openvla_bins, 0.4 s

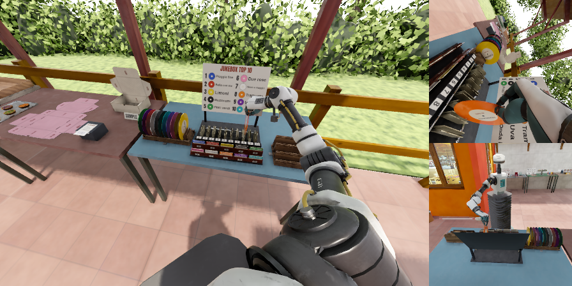R 193 -161 796, -4 27 96, -95 -32 5, 0, tips 15 42 124, 17 52 125, 6 46 63, -10 43 56, -22 42 50. Base. Head -32 43. Camera 680, 1 -71 -70

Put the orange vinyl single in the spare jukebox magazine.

127 133 134 128 128 128 0 129 128 129 128 128 128 128 128 128 128 128 128 128 128 128 128 128 128 128 128
